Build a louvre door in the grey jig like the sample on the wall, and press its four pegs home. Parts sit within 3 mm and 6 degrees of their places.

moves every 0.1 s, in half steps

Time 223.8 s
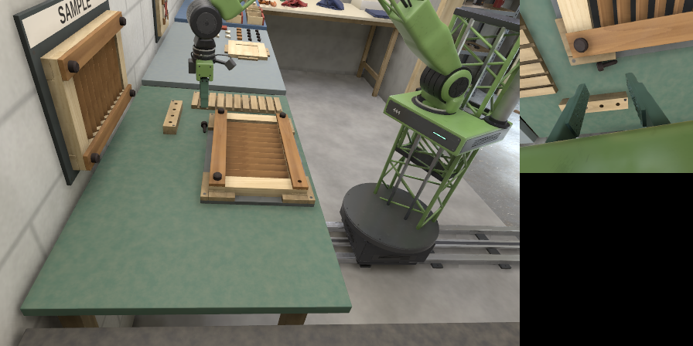C537 R466617493500600501517501402059e558490520

R498522499
R496544499
R494564500
R494568500
R496572500
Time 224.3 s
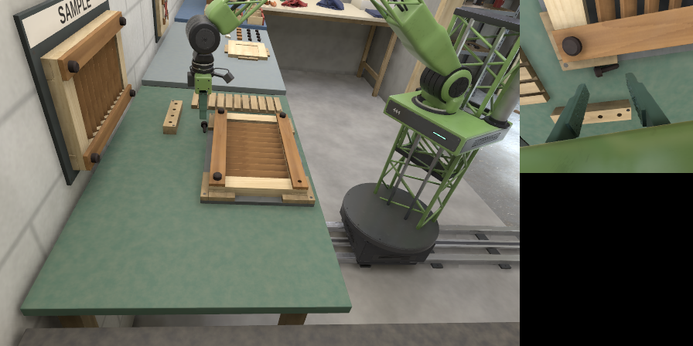C537 R465629493500600501517500402059e554496518

R496570499
R498554499499502502500
R500538500
R502518501
hold
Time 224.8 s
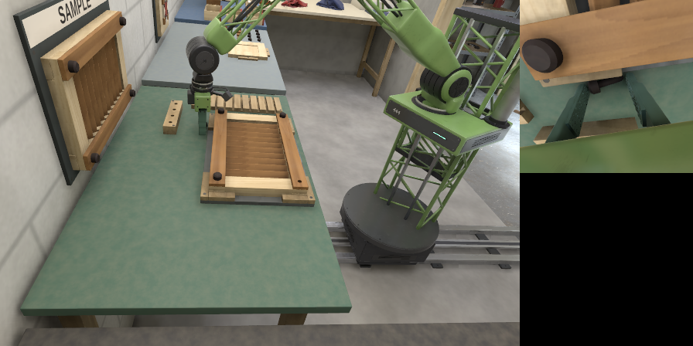C537 R464642493500600500516500401059e549503517

hold
R500500500500500500460
R500500500500500500460
R500500500500500500460
R500500500500500500460
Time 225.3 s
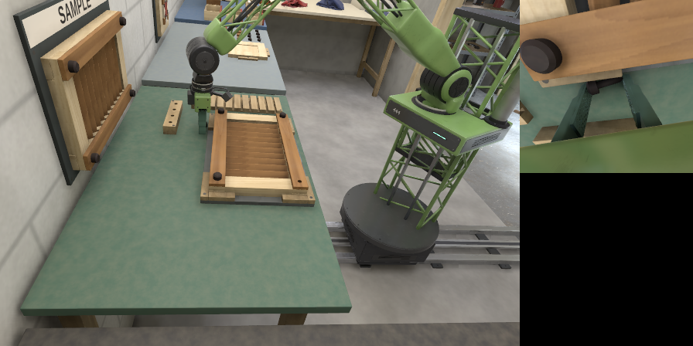C537 R464642493500600500516500401049e549503517

R500500500500500500490
R500500500500500500490
R500500500500500500490
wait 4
R500480500
R500458500
R500438500
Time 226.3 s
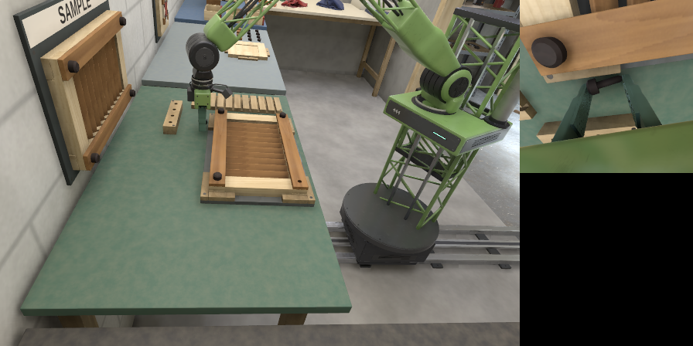C537 R464637493499600500516500401048e550501518

R497436492
R485452468500502500500
R470476439501506498500
R459496419501508498500
R455504411500510500500
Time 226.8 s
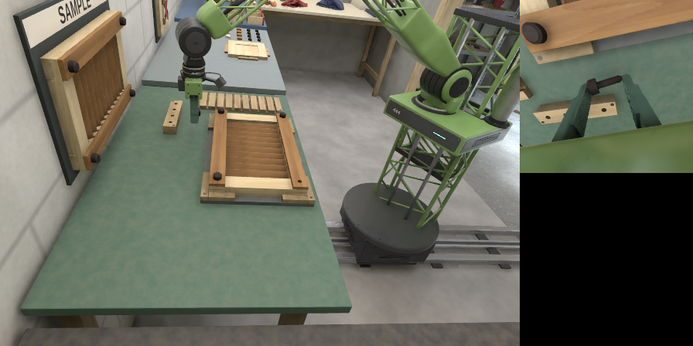C537 R459627482501600501513501401048e551502512

R455506411499510502500
R458508415499508502500
R466516433499506502500
R476526452500504500500
R486538475
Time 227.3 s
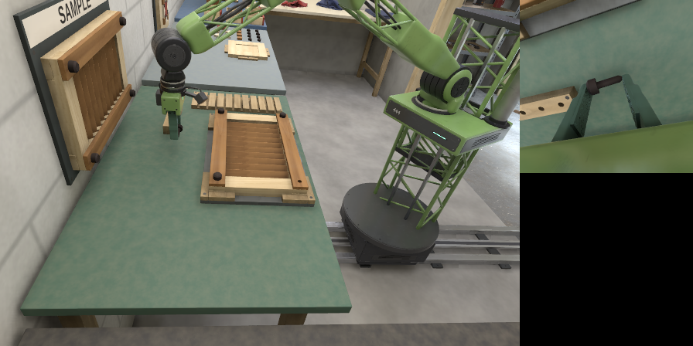C537 R449631462500600501506501400048e546518500

R495548491
R499548497
R500542500
R500526500
hold
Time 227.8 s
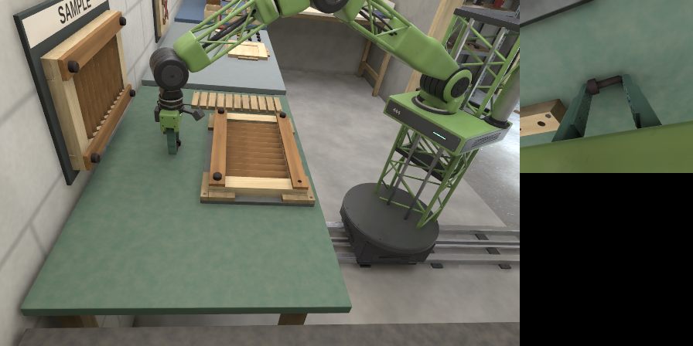C537 R448642461500600501506501400048e543525499

hold
hold
R500500500499502502510
R500496500499502502509
R500476500500500500500
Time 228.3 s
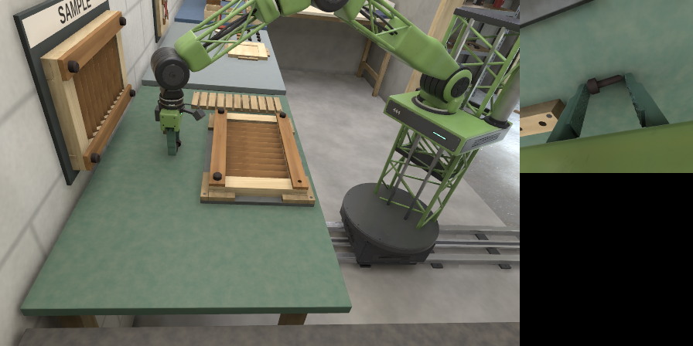C537 R448641461500600500505500400058e543524499

R500458500499502497475
R503454503494518493500
R505466509489534489500
R505480510487544484500
R504488512485548483500
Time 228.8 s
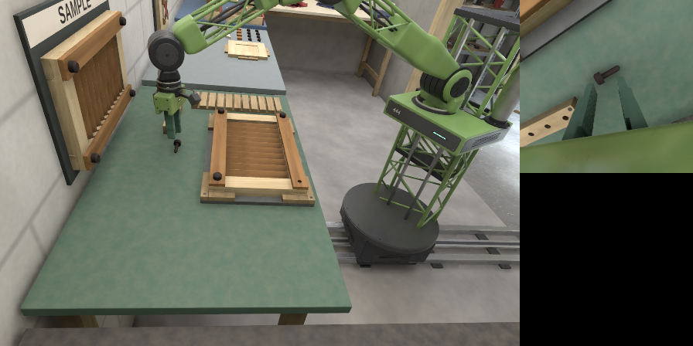C537 R449632462508599491478493403032e543521503

R505494510485550483500
R505490510485552483500
R505490510483552483500
R503492510483552483500
R502490512483552483500
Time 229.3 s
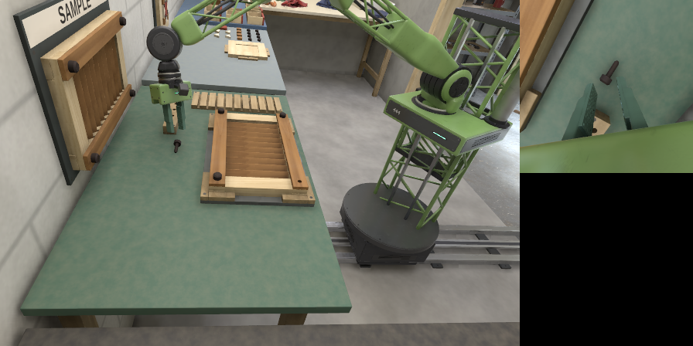C537 R450629465514595471434487426032e541519512

R500492511483552483500
R500490511483550483500
R500492511483550483500
R500490511485552483500
R498490510485552483500
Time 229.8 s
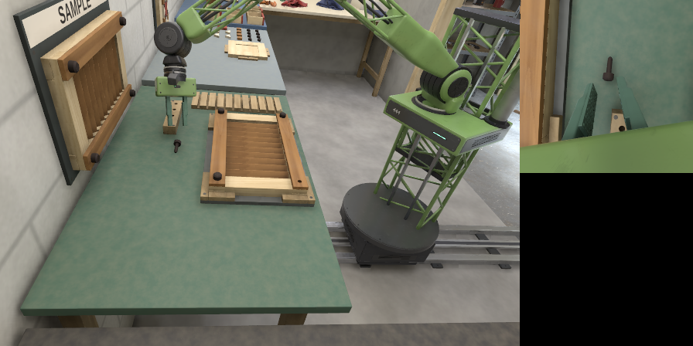C537 R450627468509587452405492468032e541514521

R499494508485548483500
R498504506486542486500
R498520495491526490500
R499532487495512496500
R501528487
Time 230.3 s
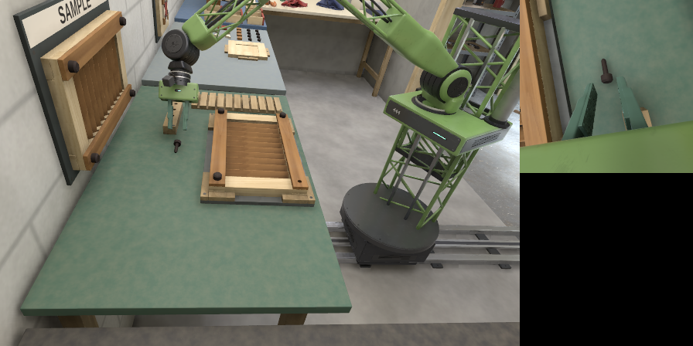C537 R449631467503582442400500495032e541513524

hold
hold
hold
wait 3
R498500499
hold
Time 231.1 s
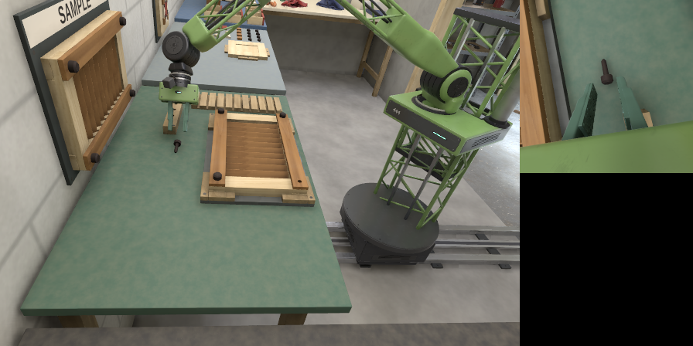C537 R449631467503582442400500495032e540514524

hold
hold
R501512492
R502524484501502498500
R502534477
R503534475
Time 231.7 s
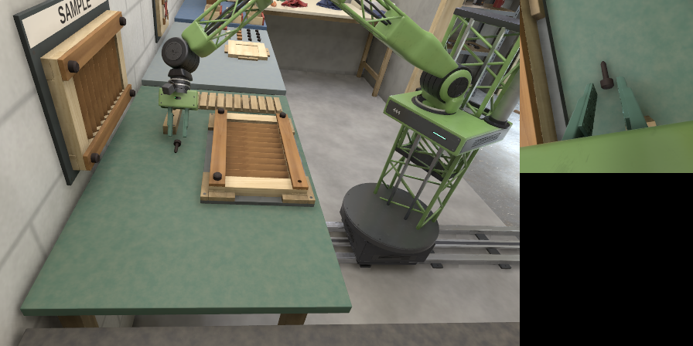C537 R450636464503582443400500496032e539517522

R502530479
R501522486
R500508494
R499502497
R500500500499500502468
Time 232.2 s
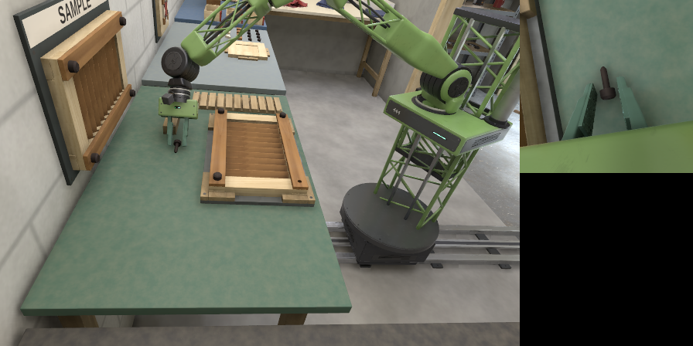C537 R450640460503582443400500495032e538520519

hold
hold
hold
hold
hold
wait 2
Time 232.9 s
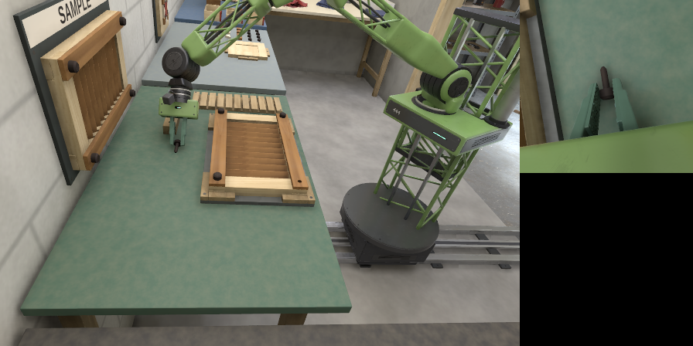C537 R450640460502582442400500495020e538520519

R497480512
R498460523
R501444530
R508448524504500500500
R528456505514502497500
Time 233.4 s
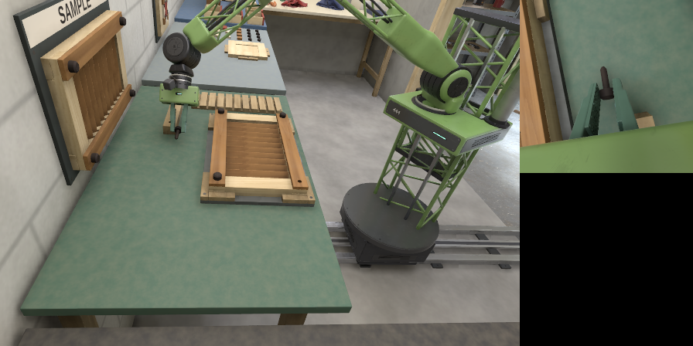C537 R450630466502582443400500496020e542512523

R555468481525504497500
R576476461536504497500
R587478455542506497500
R590480452542506497500
R590478452542506497500
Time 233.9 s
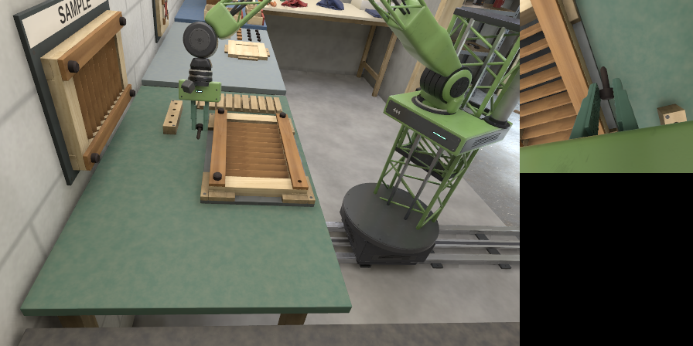C537 R470623457503596471400503501020e557496508

R590480452543506495500
R593482450545506496500
R593484450545506496500
R594484451543506495500
R594488451543506495500
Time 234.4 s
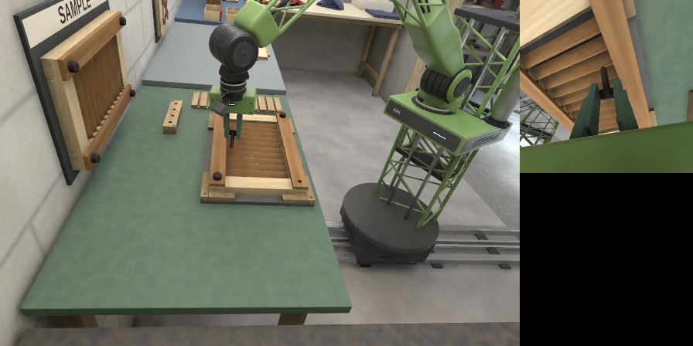C537 R494618444505599509400505508020e573490487

R594490451545508496500
R595492449545508496500
R595494449545506496500
R596494447545506496500
R595494449543506495500
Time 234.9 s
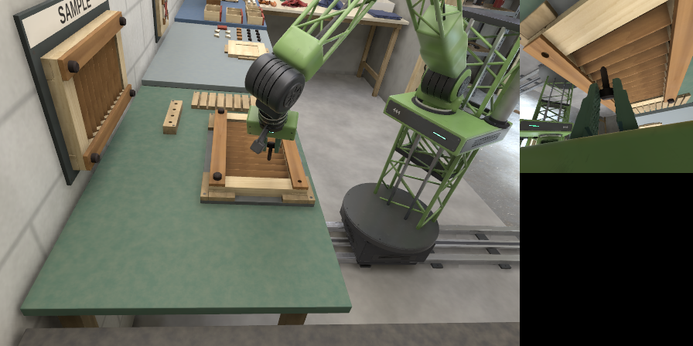C537 R520615430510588546401503516020e585495464

R590496452540506496500
R580500456537506498500
R556516468527504498500
R528530483514504497500
R510522495
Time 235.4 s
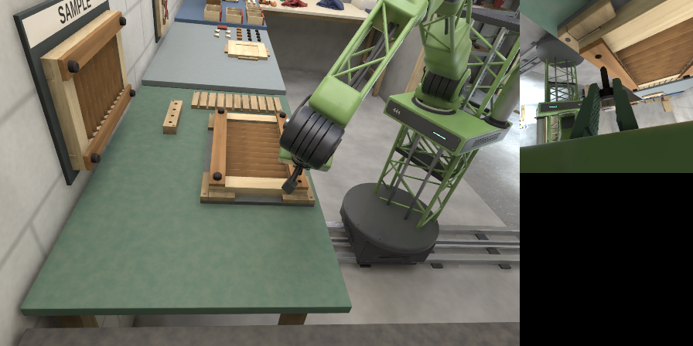C537 R537618420514572568402500521020e591506448

R503510499
hold
hold
hold
hold
R500506500499500497500
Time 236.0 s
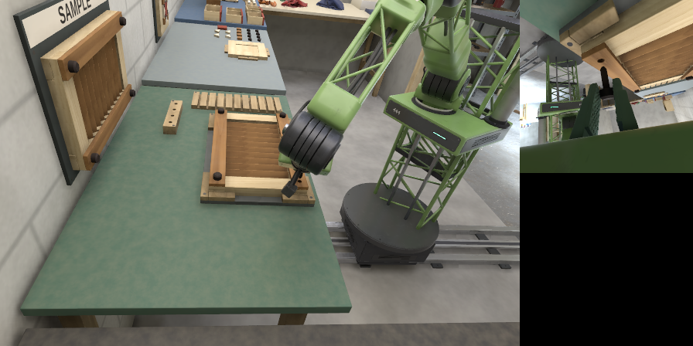C537 R538619420515572568402500521020e591506447

R503514499
R502518501499500497500
R500516500
R500514500
R500514500
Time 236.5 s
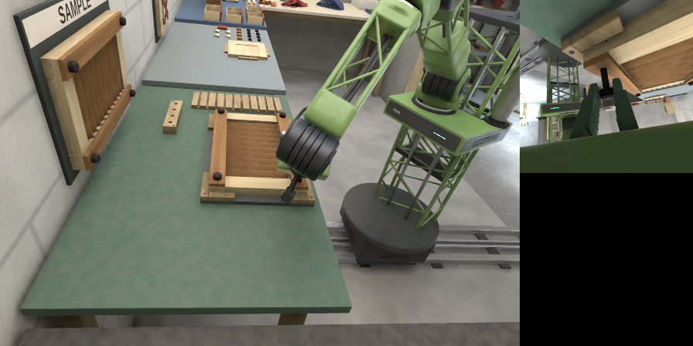C537 R538623420516572568402502521021e589509447

R500514500
R500514500
R500512500
R500512500
hold
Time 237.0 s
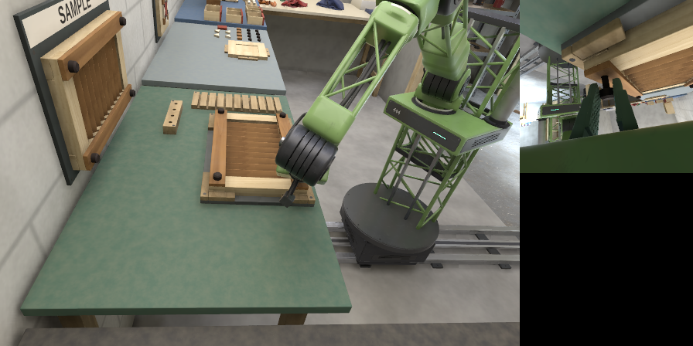C537 R538626420516572568402502521020e589511446

R500508500
hold
hold
R500502500500500500511
hold
hold
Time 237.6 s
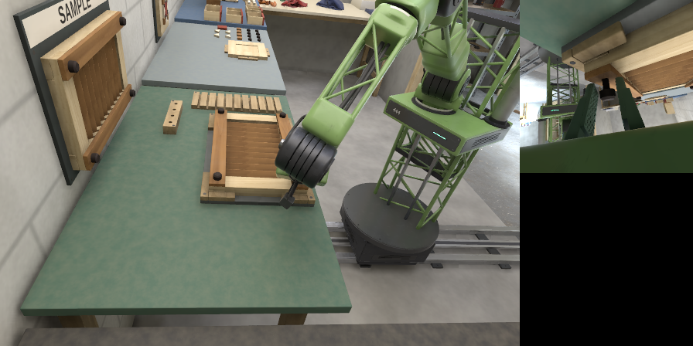C537 R538627420516572568402502521032e589511445

hold
R500488496
R498470488
R498462484495504502469
R498472488482508508500
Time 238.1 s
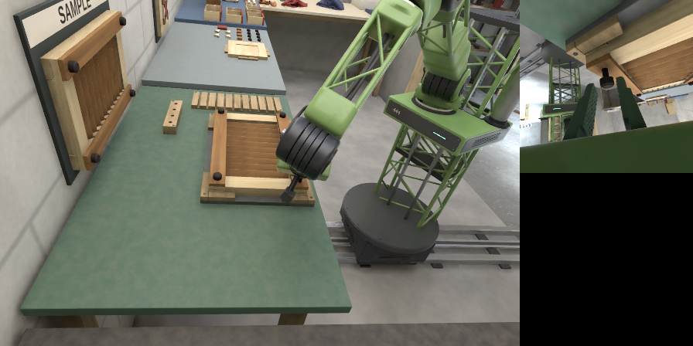C537 R537621417516574565403501523027e590509446

R500484496471512512500
R501492498464516514500
R501500498461518517500
R502500501459520518500
R502496501459520518500
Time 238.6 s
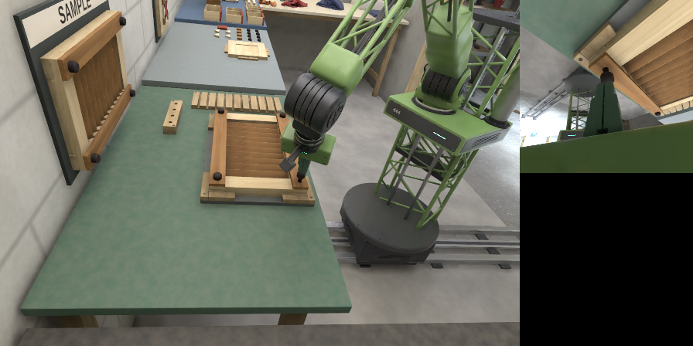C537 R538620417511593534408497539000e593491459

R497496501459518516500
R498496499459518516500
R498496499462518515500
R500506500471514512500
R500524500482506508500
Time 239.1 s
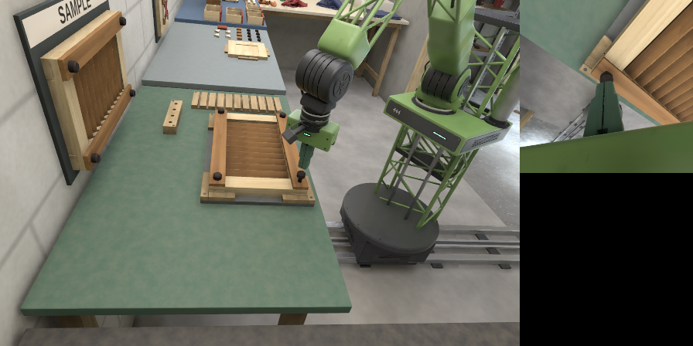C537 R538621417501600502415499552000e598477472

R500532500492502503500
R498526499
R500520500
R500518500
R500522500
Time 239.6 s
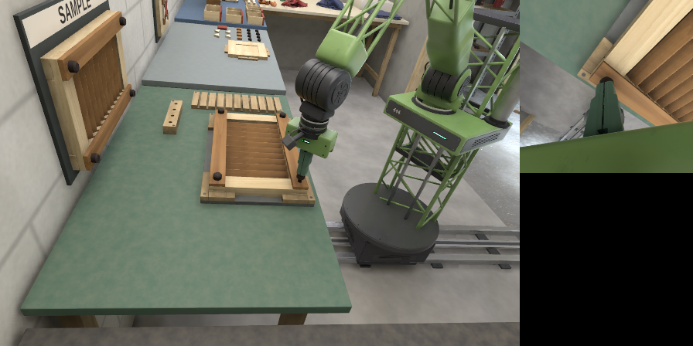C537 R537625418500600500415500553000e596479472

R500528500
R500528500
R500524500
R498520499
hold
hold
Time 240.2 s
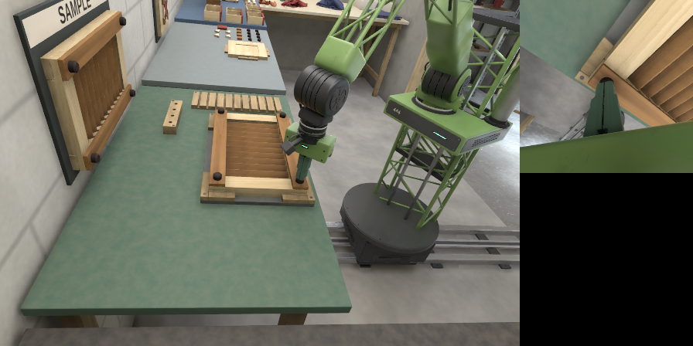C537 R537629418500600500415500553000e595481471

hold
R499508497
R499498497500500500540
R500476500500500500540
R501450503500500500540
R510422508500500500540
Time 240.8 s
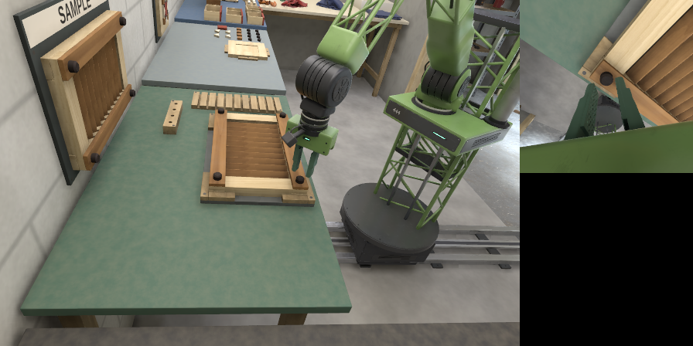C537 R538621418500600500415500553036e597478473

R518408515500500500531
R525402523
R528408526
R524428520
R518448515
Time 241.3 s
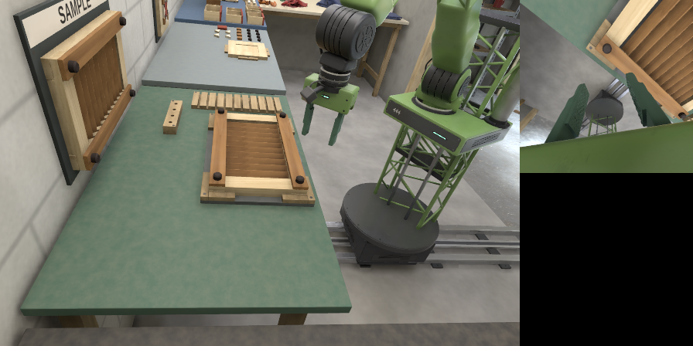C537 R544598423500600500415500553060e609463484

R510474508
R503490503
hold
hold
hold
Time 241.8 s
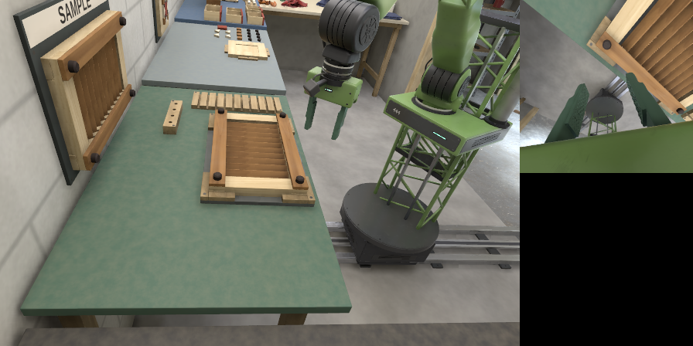C537 R545596424500600500415500553060e611461486

hold
hold
hold
hold
hold
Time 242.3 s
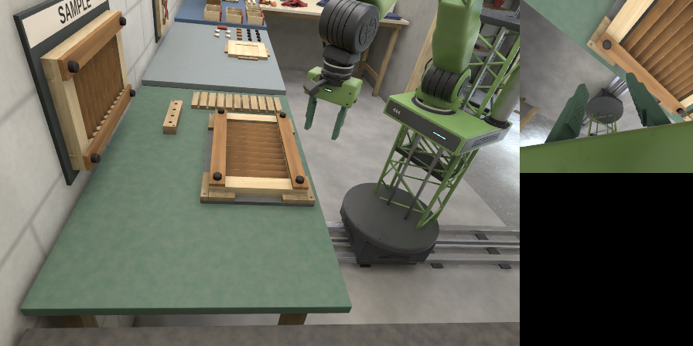C537 R545596424500600500415500553060e611461485

done
